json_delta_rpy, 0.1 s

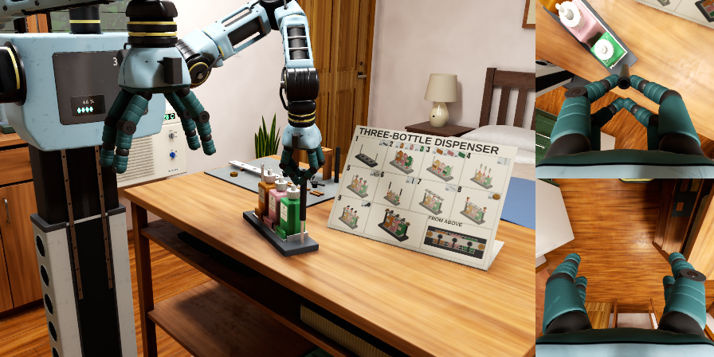R 555 -125 383, 0 0 -100, 0 100 0, 112, tips 19 -66 131, 19 66 131, -19 66 131, -19 -66 131. L 362 350 202, -10 15 -98, 89 46 -2, 8, tips 18 11 130, 19 -13 130, -19 -6 130, -19 4 129. Base. Camera 1116 -442 548, -70 64 -31, 67 74 1

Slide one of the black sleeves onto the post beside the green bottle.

{"left": {"position": {"x": -0.3, "y": -0.8, "z": -10.2}, "grip": 0.00}}
